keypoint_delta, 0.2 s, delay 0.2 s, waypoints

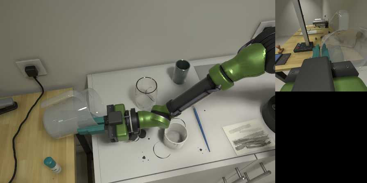R -144 531 258, -99 8 -12, -13 -12 98, 9. Camera 667, 1 81 59, 100 -2 0

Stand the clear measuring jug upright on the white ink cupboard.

R495496500501511509503513491
